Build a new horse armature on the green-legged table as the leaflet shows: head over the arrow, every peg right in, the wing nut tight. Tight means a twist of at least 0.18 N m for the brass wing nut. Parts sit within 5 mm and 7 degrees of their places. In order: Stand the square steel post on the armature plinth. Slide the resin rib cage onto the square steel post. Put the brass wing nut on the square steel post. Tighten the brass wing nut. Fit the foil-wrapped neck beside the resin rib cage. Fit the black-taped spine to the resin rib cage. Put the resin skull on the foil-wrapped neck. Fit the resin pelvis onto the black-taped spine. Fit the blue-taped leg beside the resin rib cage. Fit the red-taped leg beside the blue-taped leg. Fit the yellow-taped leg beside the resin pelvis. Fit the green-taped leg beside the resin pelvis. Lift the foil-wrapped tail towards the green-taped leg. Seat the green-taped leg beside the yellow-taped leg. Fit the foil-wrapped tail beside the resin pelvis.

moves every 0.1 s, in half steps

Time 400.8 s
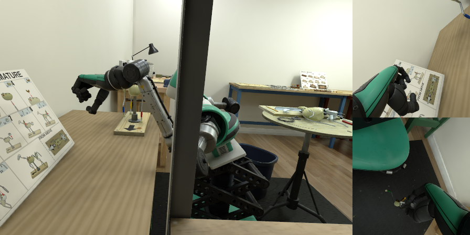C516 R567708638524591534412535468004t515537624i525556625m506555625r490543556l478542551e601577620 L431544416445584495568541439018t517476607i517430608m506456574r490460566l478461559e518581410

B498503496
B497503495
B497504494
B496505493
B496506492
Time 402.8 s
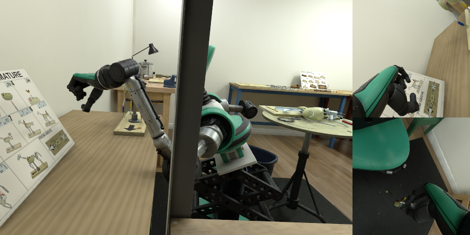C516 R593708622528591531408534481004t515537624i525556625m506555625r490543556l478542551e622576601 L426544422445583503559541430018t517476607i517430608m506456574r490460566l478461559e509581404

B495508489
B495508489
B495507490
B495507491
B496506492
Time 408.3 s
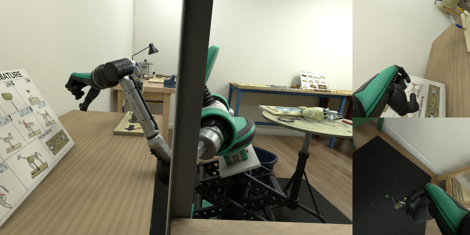C516 R546686644521597508404520519004t515537624i525556625m506555625r490543556l478542551e623606593 L424544424445583506554541427018t517476607i517430608m506456574r490460566l478461559e506581402

R484498509
R491500505
hold
hold
hold
Rt501516494i497490496m500494497
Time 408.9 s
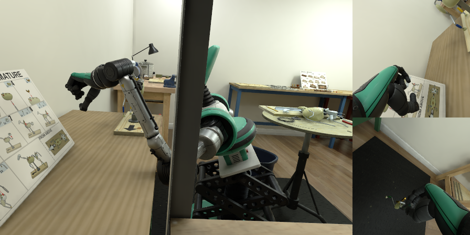C516 R544685645521598507404519521004t515537624i525556625m506555625r490543556l478542551e622608594 L424544424445583506554541427018t517476607i517430608m506456574r490460566l478461559e506581402

hold
R499502501
hold
hold
hold
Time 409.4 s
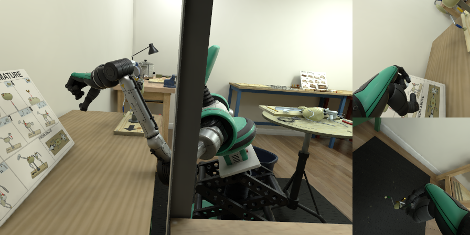C516 R544685645521598507404519521004t515537624i524556625m507556625r490543556l478542551e622608594 L424544424445583506554541427018t517476607i517430608m506456574r490460566l478461559e506581402

hold
hold
R499500501 L497498503
R497494503499500501500e502502482 L500490503e507494499
R497486503e500506473 L501480501e510484499
R497478503e499502469 L501470501500500503500e513474499
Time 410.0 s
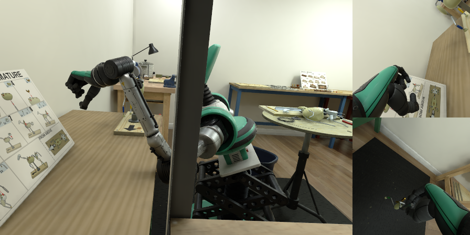C516 R543683645520598506404518521004t515537624i524556625m507556625r490543556l478542551e621609592 L424542424445583506554541427018t517476607i517430608m506456574r490460566l478461559e506579402

R500474500500500500500e502494472 L500466503e514468501
R499464501e501484475 L500458503e516456499
R499458501500500500500e501478475 L500454503e514450501
R497450503e501474477 L499446501e514444504
R499448501500500500500e501470477 L497444503e513442502
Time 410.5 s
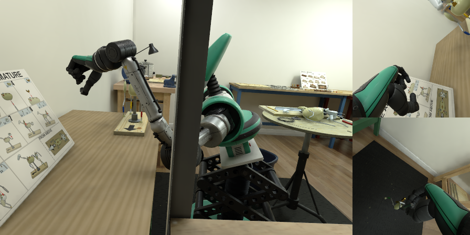C516 R543674645519598507404518521004t515537624i524556625m507556625r490543556l478542551e620606588 L425532424444583506554542427018t517476607i517430608m506456574r490460566l478461559e508568404

R499452501e503468479 L497448503500500500500e514444501
R499458501e502468482 L497456503e517450501
R499460501e502466485 L497458503e518452500
R499460501e502464485 L497456503e518452500
R499458501e502464485 L497456503e518450500
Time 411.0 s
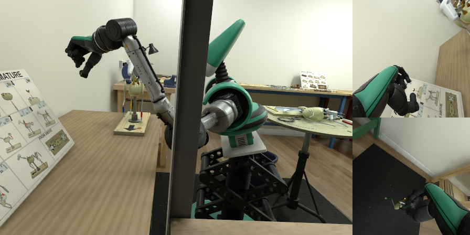C516 R543660645519598507404518521004t515537624i524556625m507556625r490543556l478542551e619598585 L425518424444583506554542427018t517476607i517430608m506456574r490460566l478461559e510554405

R499458501e502464485 L497456503e517450501
R499460501e504462486 L497460503e517452501
R499460501e504460486 L496458504e517452501
R499460501e504460486 L497458503e518452500
R499458501e502462485 L497456503e516450499
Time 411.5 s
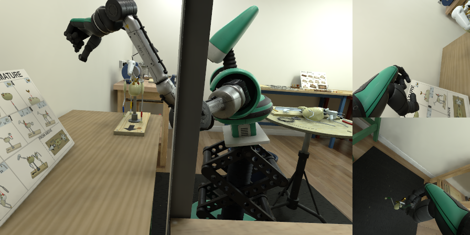C516 R543648645519598507404518521004t515537624i524556625m507556625r490543556l478542551e618589584 L425506424444583506554542427018t517476607i517430608m506456574r490460566l478461559e512540406

R499460501e502462485 L497458503e516452499
R499462501e504460486 L494460503e516452499
R499460501e504460486 L494458503e516452499
R500460503e504460486 L497458503e514452501
R500458503e504460486 L497456503e513452499
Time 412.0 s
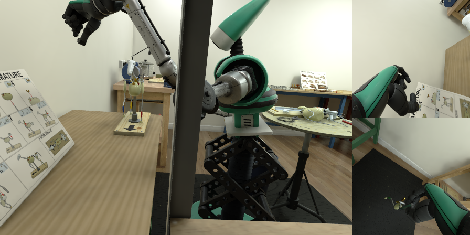C516 R543637645520598507404518521004t515537624i524556625m507556625r490543556l478542551e617580583 L425495424444583506554542427018t517476607i517430608m506456574r490460566l478461559e514527408

R499458501e504460486 L496460504e513452499
R499460501e504460486 L496462504e514454498
R499460501e504460486 L497460503e513454499
R500462503e504460486 L497460503e513454499
R499462501e504460486 L496460504e513454499
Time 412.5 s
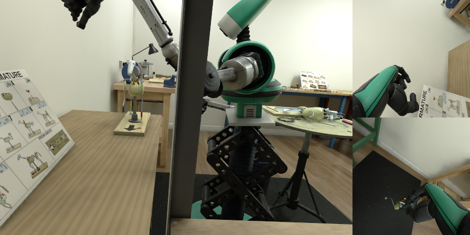C516 R543626645520598507404518521004t515537624i524556625m507556625r490543556l478542551e616570582 L425484424444583506554542427018t517476607i517430608m506456574r490460566l478461559e516515409

R500462503e504460486 L496460504e513454499
R499460501e504460486 L497460503e510454499
R499460501e504460486 L497458503e510454499
R499460501e504460486 L496460504e510454499
R500462503e502460485 L496460504e510454499
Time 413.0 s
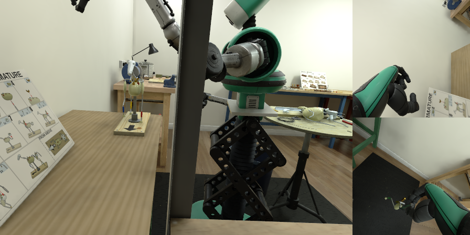C516 R543615645520598507404518521004t515537624i524556625m507556625r490543556l478542551e615561581 L424474424444583506554542427018t517476607i517430608m506456574r490460566l478461559e517503411

R500460503e502460485 L496460504500500497500e510454499
R499460501499500499500e502460485 L497460503e509454498
R499462501e502460485 L496462504e509456498
R500464503e501460483 L496464504e510460496
R500468503e501460483 L494468503e510462496
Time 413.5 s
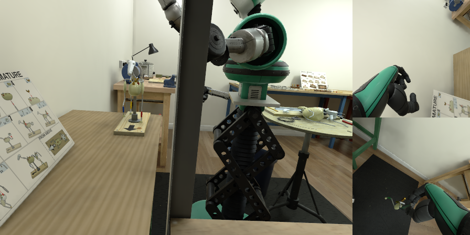C516 R543606645520598506404518521004t515537624i524556625m507556625r490543556l478542551e614551580 L424464425445583506554541427018t517476607i517430608m506456574r490460566l478461559e517491412

R499474501e501460483 L496474501e513468494
R499482501e501470483 L497482503e512476495
R499490501e500484482 L496490504
Re502496482
hold
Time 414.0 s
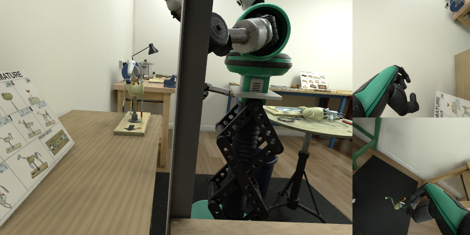C516 R544600645520598506404518521004t515537624i524556625m507556625r490543556l478542551e612545578 L424459424445583506554541427018t517476607i517430608m506456574r490460566l478461559e518486413

R497502503t503516494
hold
hold
hold
hold
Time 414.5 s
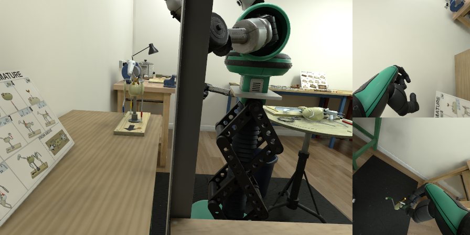C516 R544600645520598506404518521004t516537624i525556626m507556625r490543556l478542551e612545578 L423459424445583506554541427018t517476607i517430608m506456574r490460566l478461559e518486413

hold
Lt500501501i500499503m500500501
Lt501506510i500491512m499499514
Lt502520517i502477517m498483537
Lt500530515i503469512m499460547
Rt501515495m499494497 Lt500530507i506477505m501445535
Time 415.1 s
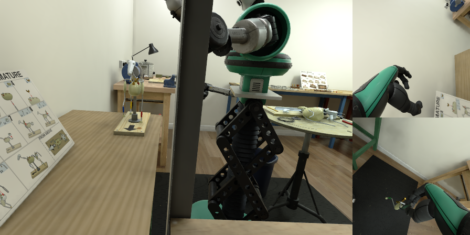C516 R544600645520598506404518521004t516537624i525556626m507556625r490543556l478542551e612545578 L423459424445583506554541427067t518499624i519403625m505433618r490460566l478461559e518486413

Lt498519501i505490501m502452516
Lt498508499i504497500m501473502
Li502497500m500488500
hold
Lt499500500i500499500m500501500
R497502503500498500500 Lt499495501i500510501m500508500
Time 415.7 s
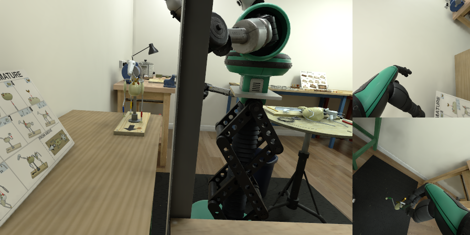C516 R544600645520598506404518521004t515537624i524556626m506556625r490543556l478542551e612545578 L423459424445583506554541427096t516512623i524394624m506394625r490460566l478461559e518486413

R497500503500494500500e518494502 Lt499489501i500515501m500512500
R496498504501488499500e526490514 Lt500489501m500512500
R494494503500484500500e529486520 Lt500487500i500510500m500512500
R490490504500480500500e530482527 Lt500488500i500511500m500512500
R489488502499474499500e533476540 Lt500488500i500512500m500512500
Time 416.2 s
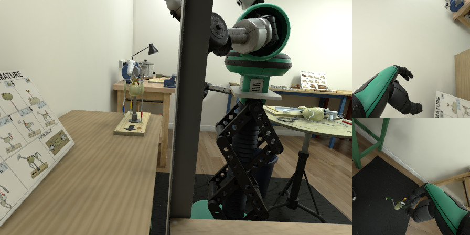C516 R543599645520598509403519513004t515537624i524556626m506556625r490543556l478542551e616543584 L423459424445583506554541427072t515498624i524412626m506410625r490460566l478461559e518486413

R487486504499468499500e530476543 Lt500488500i500511500m500512500
R486484502497464500500e521480538 Lt500489500i500512500m500512500
R484482503499462501500 Lt500490500i500512500m500512500
R484480503500460500500 Lt500490500i500506500m500511500
R483480505500460500500 Lt500490500i500506500m500505500
